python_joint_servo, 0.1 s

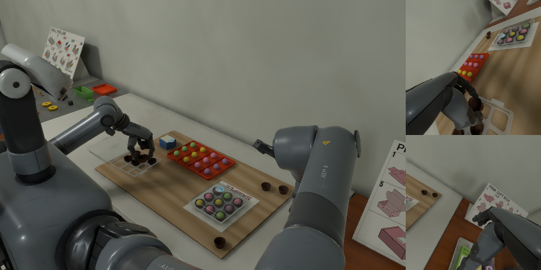R joints 55 118 -42 117 -81 61 -146, 481 -325 242, -1 1 -100, 99 -13 -1, 96, tips 17 -13 122, 29 106 123, 6 107 125, -18 107 121. L joints -3 50 10 129 61 -81 -1, 486 331 68, 0 0 -100, -89 45 0, 16, tips 16 -22 123, 25 -65 125, 6 -44 71, -13 -41 63. Torso joints 536. Camera -87 -590 750, 60 63 -49, 72 -69 -1
right.servo_j([0.957, 2.052, -0.735, 2.041, -1.421, 1.072, -2.554])
right.gripper.move(0.096)
right.move_thumb(0.017, -0.013, 0.122)
right.move_index(0.029, 0.106, 0.123)
right.move_middle(0.006, 0.107, 0.125)
right.move_ring(-0.018, 0.107, 0.121)
left.servo_j([-0.057, 0.880, 0.179, 2.255, 1.061, -1.410, -0.011])
left.gripper.move(0.016)
left.move_thumb(0.016, -0.022, 0.123)
left.move_index(0.025, -0.065, 0.125)
left.move_middle(0.006, -0.044, 0.071)
left.move_ring(-0.013, -0.041, 0.063)
torso.move(0.536)

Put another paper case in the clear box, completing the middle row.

right.servo_j([0.957, 2.052, -0.735, 2.041, -1.422, 1.073, -2.553])
left.servo_j([-0.060, 0.882, 0.184, 2.247, 1.065, -1.410, -0.020])
left.gripper.move(0.013)
left.move_thumb(0.017, -0.024, 0.124)
left.move_index(0.025, -0.062, 0.124)
